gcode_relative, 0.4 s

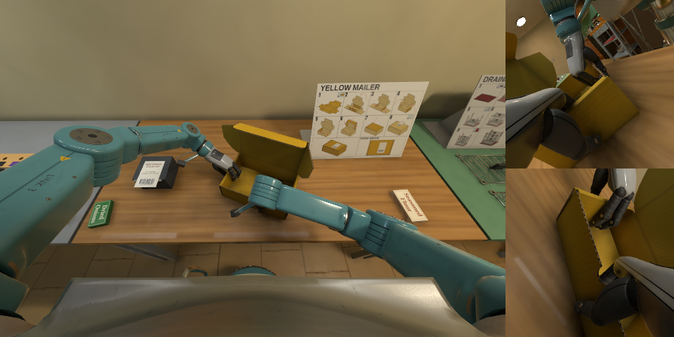R 359 -31 20, -25 -16 -96, 95 14 -27, 0, tips 22 40 123, 18 51 123, 5 45 122. L 485 87 25, -8 -23 -97, 33 91 -24, 5, tips 14 -40 123, 21 -60 124, 4 -61 124. Base. Head 0 55. Camera 127 0 592, 58 0 -82, 0 -100 0

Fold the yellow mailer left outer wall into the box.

T1 G91 G1 X0.0 Y0.0 Z0.0 A0.0 B0.0 C0.0 S0.3
T1 M100 (thumb) -0.9 -4.6 2.5
T1 M100 (index) 0.2 2.7 1.2
T1 M100 (middle) -0.8 1.1 1.2
T2 G91 G1 X-25.5 Y22.4 Z0.9 A0.4 B0.4 C11.4 S0.0
T2 M100 (thumb) 0.2 -1.1 -0.5
T2 M100 (index) -0.1 1.7 -0.1
T2 M100 (middle) 0.8 1.7 -1.1
